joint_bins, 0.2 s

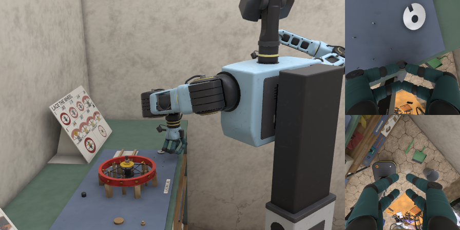R joints 112 88 -85 127 -72 111 -48, 333 -341 333, 0 0 -100, 1 -100 0, 13, tips 19 -14 131, 19 15 131, -19 15 131, -19 -14 131. L joints 74 7 -98 58 -95 74 -19, 517 20 29, -6 -2 -100, 33 -94 0, 9, tips 19 12 109, 19 -13 109, -19 -7 108, -19 5 108. Torso joints 754. Base. Camera -688 904 683, 77 -56 -30, -59 -81 -2

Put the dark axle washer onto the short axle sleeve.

128 128 128 128 128 128 128 29 128 128 128 128 128 128 128 128 128 128 128 128 142 153 133 166 132 140 139 0 128 128 128 128 128 128 128 128 128 128 128 128 128 128 128 128
